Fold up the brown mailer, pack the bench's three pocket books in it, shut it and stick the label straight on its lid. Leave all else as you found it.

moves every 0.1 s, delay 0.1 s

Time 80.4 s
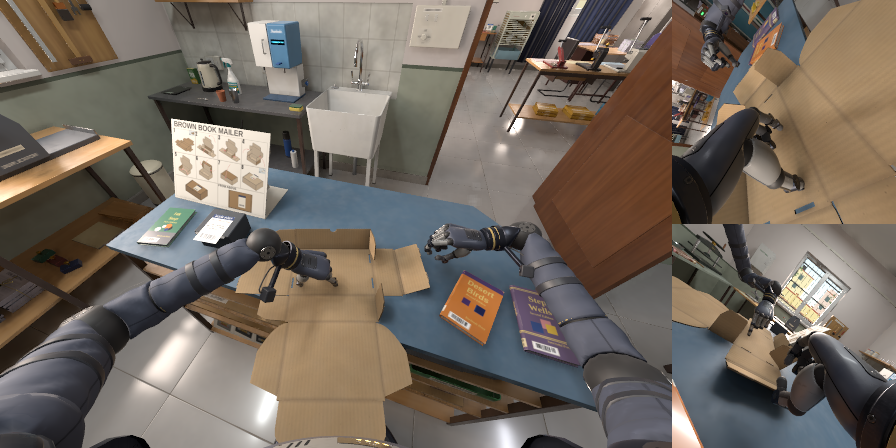C546 R564632347439579507422438507010t518529606i517565608m506543574r490540566l479539559e609608268 L485645334501599515400500501058t515503624i515404626m506456574r491459566l479461559e394603288 E500546

R488519502500500501500
R485512502
R484509502
R484508502
R485502502499500499500
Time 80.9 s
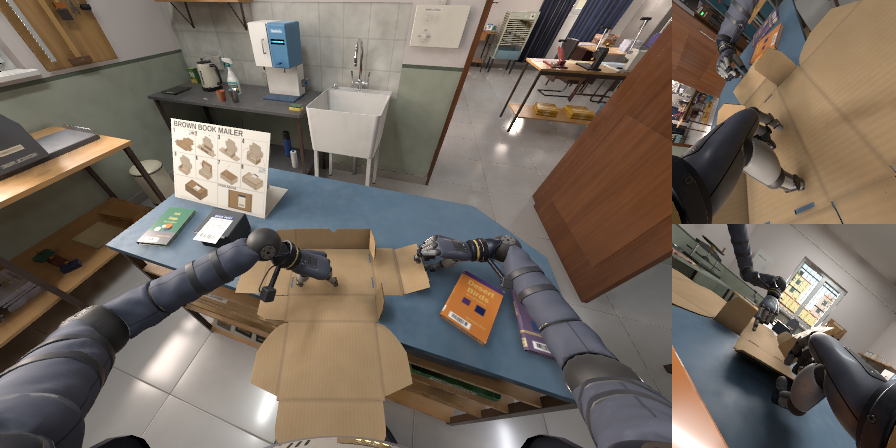C546 R558641347436576507424436507010t518529606i517565608m506543574r490540566l479539559e605612269 L485644334501599515400500501058t515503624i515404626m506456574r491459566l479461559e394603288 E500546

R486491501499500498500 Li502507500
R486481502499501496500
R485477502499501495500
R481475502500500493500
R477473502499500492500 Li502508502
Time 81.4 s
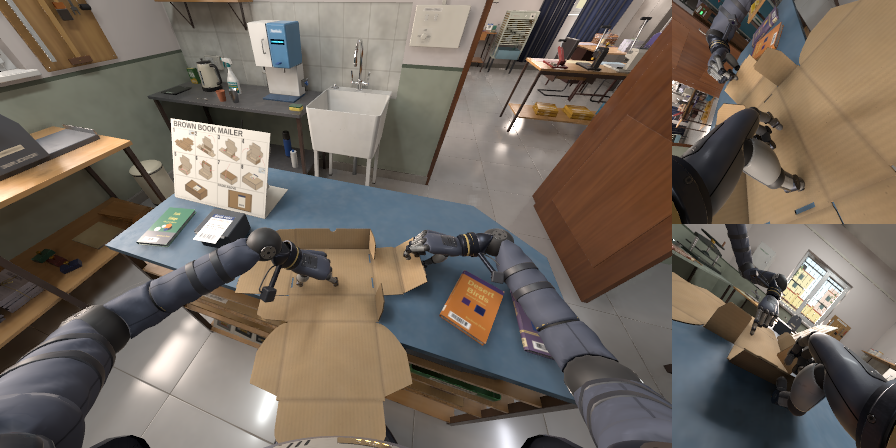C546 R550635347440580506421440508010t518529606i517565608m506543574r490540566l479539559e605611269 L485645334500599515400500501058t515503624i515404624m506456574r491459566l479461559e394603288 E500546

R479478502499500493500
R488490502
R497498502500500499500
Li502508502
hold
